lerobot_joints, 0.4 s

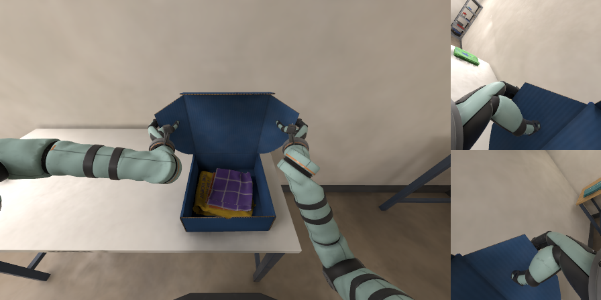R joints 33 15 -12 122 -6 -82 147, 585 -198 319, 93 36 -4, 36 -93 0, 35, tips 13 16 104, 18 63 106, 4 63 105. L joints 90 61 -91 123 139 120 -23, 583 183 319, 94 -34 -3, -34 -94 1, 36, tips 12 -16 104, 18 -66 105, 4 -63 105. Torso joints 251. Base. Head 0 35. Camera 143 0 584, 75 0 -67, 0 -100 0
{"right_j1.pos": 32.8, "right_j2.pos": 14.7, "right_j3.pos": -12.2, "right_j4.pos": 121.5, "right_j5.pos": -6.3, "right_j6.pos": -82.4, "right_j7.pos": 147.4, "right_grip.pos": 43, "right_thumb_x.pos": 12.5, "right_thumb_y.pos": 16.0, "right_thumb_z.pos": 104.1, "right_index_x.pos": 17.5, "right_index_y.pos": 63.3, "right_index_z.pos": 105.5, "right_middle_x.pos": 3.7, "right_middle_y.pos": 63.1, "right_middle_z.pos": 105.0, "left_j1.pos": 89.7, "left_j2.pos": 60.7, "left_j3.pos": -90.5, "left_j4.pos": 122.7, "left_j5.pos": 139.1, "left_j6.pos": 120.1, "left_j7.pos": -22.9, "left_grip.pos": 44, "left_thumb_x.pos": 12.1, "left_thumb_y.pos": -16.2, "left_thumb_z.pos": 104.4, "left_index_x.pos": 18.1, "left_index_y.pos": -65.9, "left_index_z.pos": 105.3, "left_middle_x.pos": 3.7, "left_middle_y.pos": -62.8, "left_middle_z.pos": 105.0, "t1.pos": 250.8, "forward.pos": 0.0, "left.pos": 0.0, "turn_left.pos": 0.0, "pan.pos": 0.0, "tilt.pos": 34.9}

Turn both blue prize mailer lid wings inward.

{"right_j1.pos": 32.3, "right_j2.pos": 12.9, "right_j3.pos": -14.9, "right_j4.pos": 123.9, "right_j5.pos": -8.0, "right_j6.pos": -85.7, "right_j7.pos": 148.4, "right_grip.pos": 40, "right_thumb_x.pos": 12.6, "right_thumb_y.pos": 15.7, "right_thumb_z.pos": 104.1, "right_index_x.pos": 17.4, "right_index_y.pos": 57.7, "right_index_z.pos": 105.3, "right_middle_x.pos": 3.8, "right_middle_y.pos": 62.4, "right_middle_z.pos": 105.0, "left_j1.pos": 91.9, "left_j2.pos": 57.8, "left_j3.pos": -92.1, "left_j4.pos": 124.6, "left_j5.pos": 136.0, "left_j6.pos": 127.6, "left_j7.pos": -26.4, "left_grip.pos": 40, "left_thumb_x.pos": 12.3, "left_thumb_y.pos": -16.1, "left_thumb_z.pos": 104.5, "left_index_x.pos": 17.5, "left_index_y.pos": -58.3, "left_index_z.pos": 105.2, "left_middle_x.pos": 3.8, "left_middle_y.pos": -62.6, "left_middle_z.pos": 105.1, "t1.pos": 250.3, "forward.pos": -0.1, "left.pos": -0.1, "turn_left.pos": 0.0, "pan.pos": 0.0, "tilt.pos": 35.1}
